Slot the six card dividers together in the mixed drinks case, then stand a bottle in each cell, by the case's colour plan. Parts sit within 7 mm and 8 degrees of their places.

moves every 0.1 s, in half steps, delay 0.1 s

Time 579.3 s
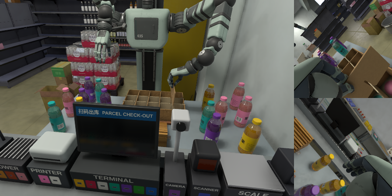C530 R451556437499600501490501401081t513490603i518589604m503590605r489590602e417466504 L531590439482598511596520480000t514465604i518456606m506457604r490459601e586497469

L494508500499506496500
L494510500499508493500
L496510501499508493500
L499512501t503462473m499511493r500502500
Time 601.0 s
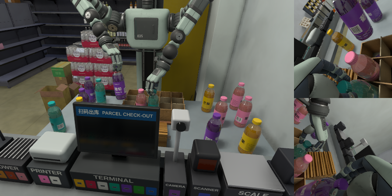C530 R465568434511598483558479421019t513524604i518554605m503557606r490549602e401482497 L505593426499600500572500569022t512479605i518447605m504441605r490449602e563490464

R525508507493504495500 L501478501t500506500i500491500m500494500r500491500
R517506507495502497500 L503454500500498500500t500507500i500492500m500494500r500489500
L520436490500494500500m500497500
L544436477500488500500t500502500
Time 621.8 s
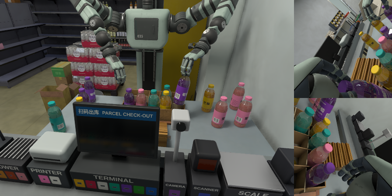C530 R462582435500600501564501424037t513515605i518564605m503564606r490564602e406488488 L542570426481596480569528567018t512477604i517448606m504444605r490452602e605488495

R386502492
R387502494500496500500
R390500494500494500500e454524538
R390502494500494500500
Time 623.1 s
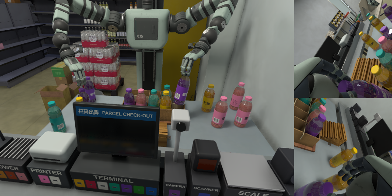C530 R419583431501600501570500428036t513515605i518564605m503564606r490564602e386496505 L542570426481596480569528567018t512477604i517448606m504444605r490452602e605488495

R503500503
hold
hold
hold
R500512503 L498500504
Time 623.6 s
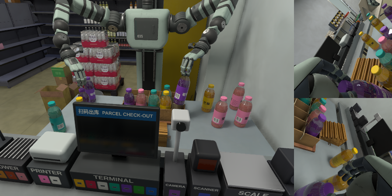C530 R419583431501600501570500428036t513515605i518564605m503564606r490564602e386496504 L542570426481596480569528567018t512477604i517448606m504444605r490452602e605488495

R500526503500500503500t500502500i500498500m500498500r500498500 L498508504
R500540503t500505500i500494500m500494500r500495500 L497512503
R500544500t500505500r500495500 L497510503
R500536500t500505500i500494500m500494500r500494500 L497510503
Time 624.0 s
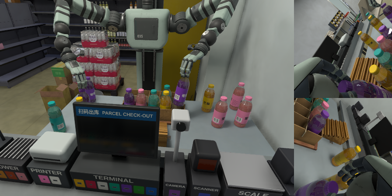C530 R419590431500600501570501428030t513518605i518560606m503561606r490561602e387499501 L542572426481596480569528567018t512477604i517448606m504444605r490452602e605489493

R500524503t500505500i500494500m500494500r500494500 L498508504
Rt500505500i500494500m500494500r500494500 L504506504
Rt500505500i500494500m500500499r500494500 L510500505
Rt500503499i500498499m500498499r500494500 L514500506
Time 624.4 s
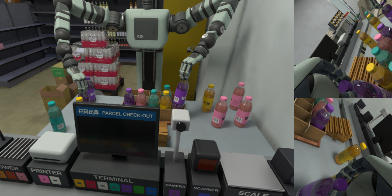C530 R420594431500600501570501428021t513521605i518555606m503556606r490555602e387501500 L542575426481596480569528567018t512477604i517448606m504444605r490452602e605490492

R498502504t500509497i500495498m500496498 L512500505
Rt501515495i500492497m500493498 L505508503
Rt501513497i500493498 L497514503t503483495
Rt501511497m501494498 L496510501
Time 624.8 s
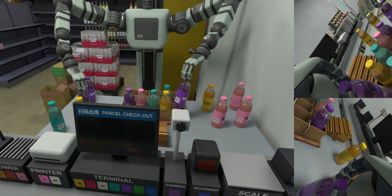C530 R419594431500600501570501428019t513524604i518554605m503556605r490549602e387501500 L544577426481596480569528567018t512477604i517448606m504444605r490452602e606492492

Rt501512497i499492498
Rt501514496m501493498
Rt501515495i499491497
hold
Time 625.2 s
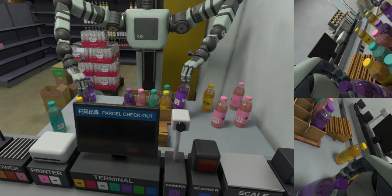C530 R420594431500600501570501428018t513524604i518553605m503557605r490549602e387501500 L543578426481596480569528567019t513477604i517448606m504444605r490452602e606493491

Rt502515495
R499494501 L496496501501500499500
R500486503 L490500498506500495500
R501468501497500500500t501512497i499492498 L483508493511502488500
R504446502496502498500t501514496i499491497 L477514489517502483500
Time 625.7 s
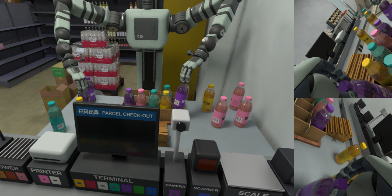C530 R419593431499600501570501428019t513524604i518553605m503556606r490549602e387500500 L542579425484597483570524568018t513477604i517448606m504444605r490452602e604492490

R508428503t501515495 L471518486521500479500
R517414507496502498500e498468531 L470520487521500479500
R525410507495502497500i500491497 L476526492515500484500
R535412509495504497500 L489536497507500493500
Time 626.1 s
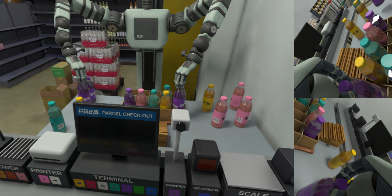C530 R422577432501600498568498427018t514524604i517553605m503556606r490549602e386493508 L536585422499600498572502569018t514477604i517448606m504444605r490452602e587486477

R546418513495504497500 L499538501
R556422515495504497500 L503532503500500500500
R563430516495504497500 L503522503t500491498i500505499m500503499
R570438518495504494500 L501510501t500499500i500500501m500501500
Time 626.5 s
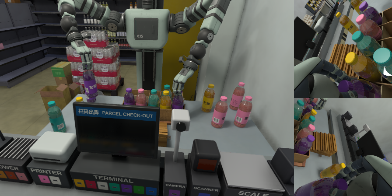C530 R433562434503600494566493425018t514524604i518553605m503556606r490549602e388486513 L535593422500600500572500569019t514477604i518447606m504444605r490452602e585491472

R575448518496504496500 Lt500501500i500499500m500499500r500499500
R581456519495502497500 Lm500499500
R587460519495502497500 Lt500500499i500499499m500498500r500498500
R588466521496502496500 Lt500501500r500498500
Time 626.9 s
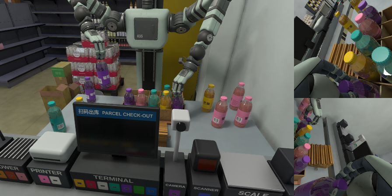C530 R448554437505599491564490424018t514524604i518553605m503556606r490549602e392481514 L535593422500600499572501569022t514479605i518446606m504443605r490451602e585491472

R590470519496504496500 L500490503t500504500i500495500m500495500r500494500
R588472521495504497500t500514496m500492497e544472477 L500470503t499508500i499488499m500493500r500489500
R589474522495502497500e549472477 L511448501500498500500t498508499i500490499r500488500
R589474522495502497500 L530432500500494500500t499503500i500495500m500498500r500491500
